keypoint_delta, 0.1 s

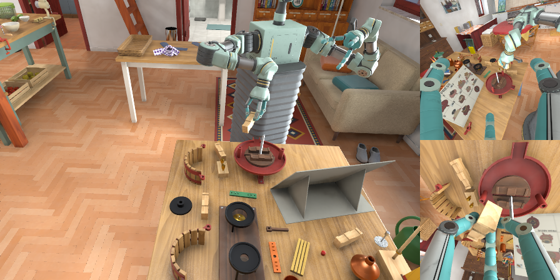R 234 683 1075, -18 92 -34, 85 -3 -52, 23, tips 0 -30 151, 11 8 146, -12 8 146. L 604 399 1218, -79 32 -52, -61 -28 74, 142, tips 0 82 147, 71 -41 147, -71 -41 147. Base. Camera 940, 2 61 79, 100 -3 0

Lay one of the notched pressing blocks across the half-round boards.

R544500496529489456511491488t500518495i496489496m506488495 L500500500500500500500500500 B500500500
